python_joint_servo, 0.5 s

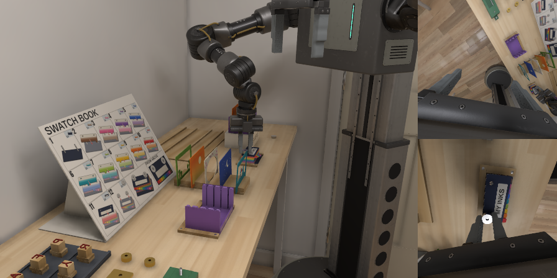R joints 75 19 -114 118 -70 -27 122, 350 -147 51, 0 0 -100, -91 41 0, 21. L joints 135 32 -133 90 -75 37 138, 551 350 439, 0 0 -100, 0 -100 0, 110. Torso joints 857. Base. Camera 1027 947 494, -42 -86 -30, -90 44 0
right.servo_j([1.302, 0.334, -1.996, 2.066, -1.230, -0.466, 2.131])
right.gripper.move(0.021)
left.servo_j([2.351, 0.564, -2.329, 1.563, -1.305, 0.639, 2.405])
left.gripper.move(0.110)
torso.move(0.857)
base.move(0.000, 0.000, 0.000)

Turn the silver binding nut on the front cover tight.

right.servo_j([1.301, 0.334, -1.997, 2.062, -1.228, -0.463, 2.684])
right.gripper.move(0.016)
left.servo_j([2.350, 0.565, -2.329, 1.564, -1.304, 0.638, 2.405])
